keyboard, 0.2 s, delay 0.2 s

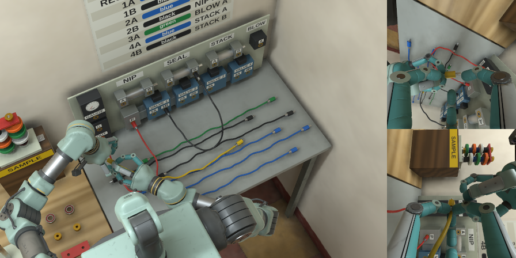R -272 1572 800, -86 2 50, 25 -86 45, 5, tips 0 -11 133, 8 5 133, -10 6 133. L -293 1548 799, 17 97 18, -98 14 15, 42, tips 0 29 132, 26 -15 133, -25 -14 133. Base. Camera 1761, -1 86 51, 100 1 0

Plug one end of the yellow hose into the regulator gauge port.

R> a4 f2 w1 i1 e1 j1 x5 L> a6 r9 s5 i1 q3 l2 x1
